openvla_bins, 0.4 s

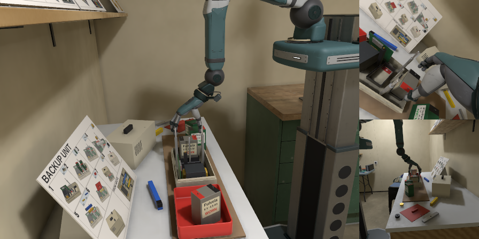R 32 46 1144, 5 95 31, -99 8 -9, 84, tips 15 -3 125, 21 96 126, 4 96 125. Camera 587, -5 -94 -35

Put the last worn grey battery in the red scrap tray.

129 146 133 127 130 129 223 128 128 128 128 128 128 128 128 128
